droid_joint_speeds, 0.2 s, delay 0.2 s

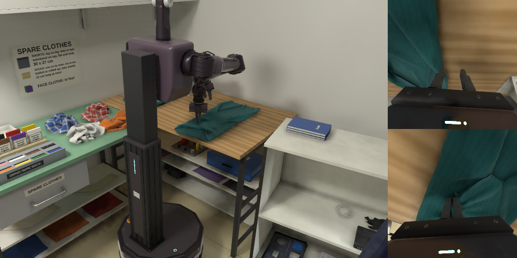R joints 82 1 -116 85 -63 -6 143, 395 44 826, 0 0 -100, 52 -85 0, 4. L joints 85 28 -104 75 -58 -15 130, 627 146 901, 34 0 -94, 9 100 3, 38. Torso joints 790. Base. Camera -1058 -1090 1661, 70 56 -43, 63 -77 2

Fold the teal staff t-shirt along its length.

[-0.03, -0.08, 0.02, -0.04, -0.03, -0.01, 0.04, 0.69, 0.00, 0.00, 0.00, 0.00, 0.00, 0.00, 0.00, 0.65, 0.000, 0.000, 0.000, 0.00]
